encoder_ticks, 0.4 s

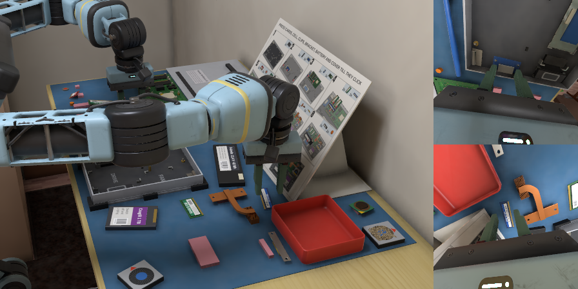R joints 129 28 -106 55 -77 83 -52, 670 -274 43, 0 1 -100, -98 21 1, 34. L joints 122 41 -91 111 -89 89 -19, 479 167 41, -1 0 -100, -100 -2 1, 39. Torso joints 341. Base. Camera 223 -1200 734, 29 82 -50, 94 -33 1
3512,2364,842,2675,1172,2995,1456,34,3439,2510,1011,3308,1031,3064,1832,39,341,0,0,2048

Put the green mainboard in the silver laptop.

3510,2363,842,2672,1172,2994,1455,34,3483,2531,1020,3283,1074,3090,1893,39,342,0,0,2048
